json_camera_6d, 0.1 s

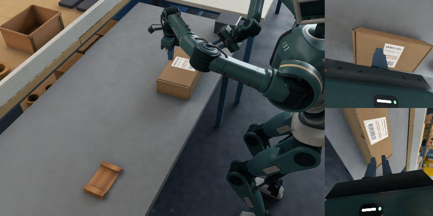R 227 -274 1507, -67 27 69, -63 -70 -34, 17. L 37 -227 1475, 1 69 72, 40 -66 63, 0. Base. Camera 1046, -1 -70 -72
{"right": {"position": [0.227, -0.274, 1.507], "rotation": [-0.393, 0.662, -0.638, -0.631, -0.699, -0.337], "gripper": 0.017}, "left": {"position": [0.037, -0.227, 1.475], "rotation": [-0.916, -0.285, 0.283, 0.402, -0.660, 0.634], "gripper": 0.000}, "base": [0.000, 0.000, 0.000]}

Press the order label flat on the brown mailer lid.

{"right": {"position": [0.252, -0.329, 1.538], "rotation": [-0.398, 0.662, -0.635, -0.701, -0.666, -0.255], "gripper": 0.017}, "left": {"position": [0.047, -0.240, 1.512], "rotation": [-0.916, -0.285, 0.283, 0.402, -0.662, 0.633], "gripper": 0.000}, "base": [0.000, 0.000, 0.000]}
